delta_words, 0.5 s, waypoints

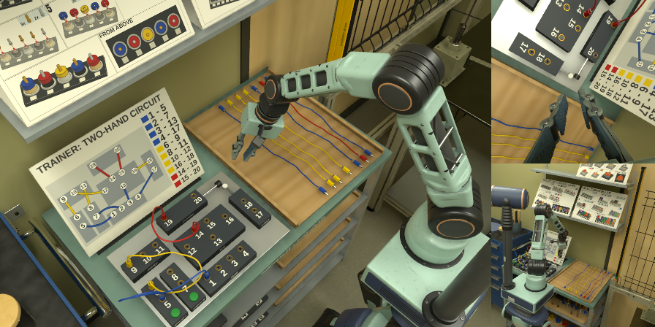R 2 1019 812, -33 94 7, -94 -33 -5, 23. Base. Camera 1208, 1 80 61, 100 -1 0

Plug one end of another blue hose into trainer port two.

R right 40 down 30 away 140 tipaway 18 ccw 12 tipright 1 B500500500
